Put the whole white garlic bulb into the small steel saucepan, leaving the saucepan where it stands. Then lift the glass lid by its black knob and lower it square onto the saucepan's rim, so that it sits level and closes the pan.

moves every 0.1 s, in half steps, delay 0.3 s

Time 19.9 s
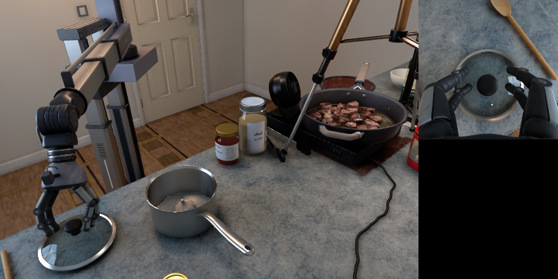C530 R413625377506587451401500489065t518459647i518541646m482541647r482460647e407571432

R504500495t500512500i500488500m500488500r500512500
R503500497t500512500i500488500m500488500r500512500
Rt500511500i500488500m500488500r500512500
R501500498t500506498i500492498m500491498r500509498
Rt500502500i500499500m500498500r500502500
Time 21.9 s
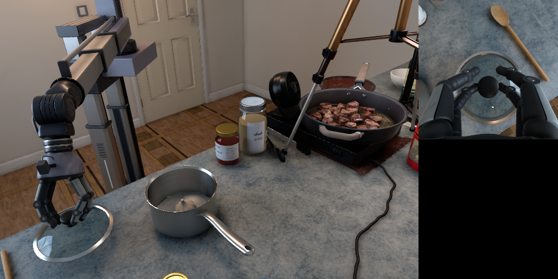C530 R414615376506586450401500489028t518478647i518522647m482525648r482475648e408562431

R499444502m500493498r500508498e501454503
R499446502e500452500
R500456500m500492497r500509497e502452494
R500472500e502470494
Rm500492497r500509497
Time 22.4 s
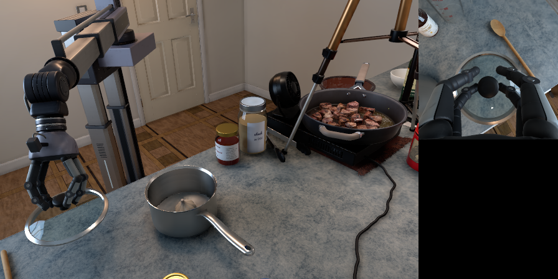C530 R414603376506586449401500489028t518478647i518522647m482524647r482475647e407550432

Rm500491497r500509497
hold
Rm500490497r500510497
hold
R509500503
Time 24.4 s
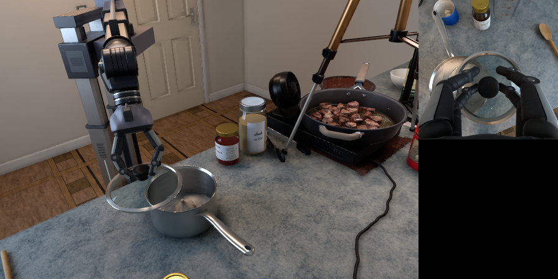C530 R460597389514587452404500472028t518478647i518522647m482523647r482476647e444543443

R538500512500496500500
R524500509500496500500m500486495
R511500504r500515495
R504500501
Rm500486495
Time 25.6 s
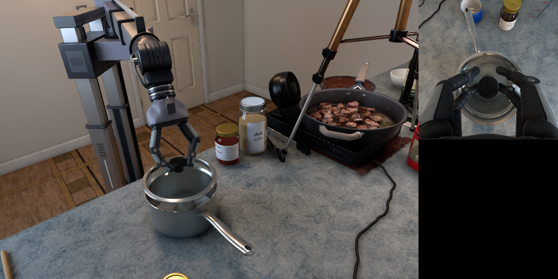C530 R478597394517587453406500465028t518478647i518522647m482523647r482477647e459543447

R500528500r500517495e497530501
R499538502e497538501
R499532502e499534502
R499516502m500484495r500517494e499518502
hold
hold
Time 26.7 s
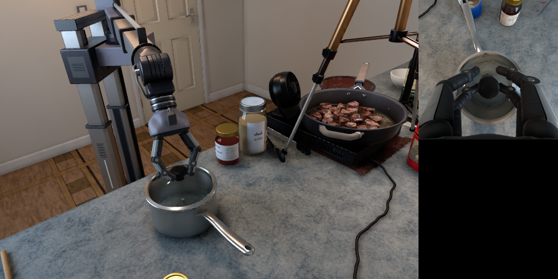C530 R478603395517587453406500465028t518478647i518522647m482523646r482477646e458550447

Rt500484500i500516500m500504498r500496498
Rt500483500i500517500m500513500r500487500
Ri500513500m500517501r500483501
Rm500516501r500483501
R497498509498500499500m500511501r500489501
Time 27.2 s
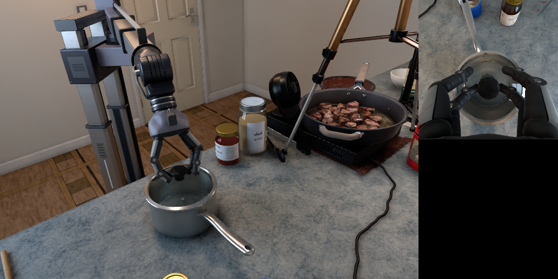C530 R478604395517587453406500465056t518464647i518535647m482526645r482475645e458550447

R491494524494500498500r500494501
R483488547491500497500
R476484566487500495500
R469482578485500494500
R466482586485500494500
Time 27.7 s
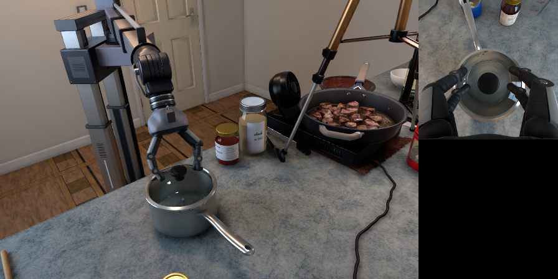C530 R476602399518585450406500465074t518455647i518545647m482545647r482455647e456550454

R465486589489500496500
R467492590493500497500
R469496584
R469500578
R474500565
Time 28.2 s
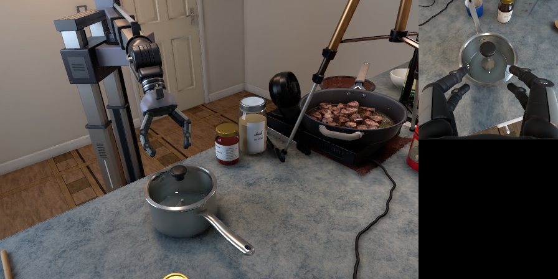C530 R469598419521578442406500465074t518455647i518545647m482545647r482455647e448550476

R483500547
R488500532
R493500519
R497500507
R499500502
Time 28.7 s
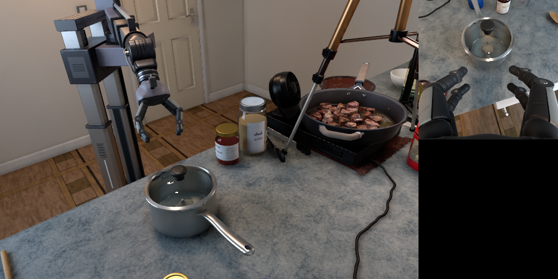C530 R463598435522578441406500465074t518455647i518545647m482545647r482455647e441551494

hold
hold
hold
hold
hold
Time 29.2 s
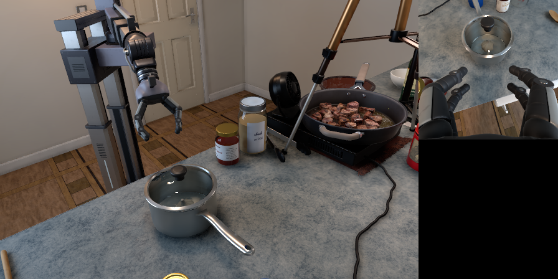C530 R462598437522578441406500465074t518455647i518545647m482545647r482455647e440551497

hold
hold
hold
hold
hold
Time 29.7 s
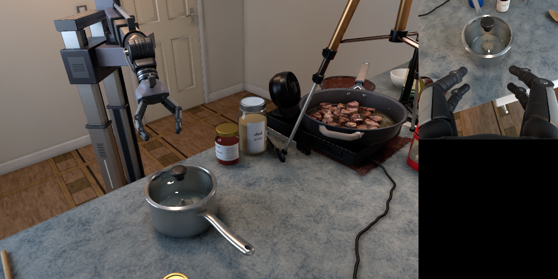C530 R462598437522578441406500465074t518455647i518545647m482545647r482455647e440551497

done
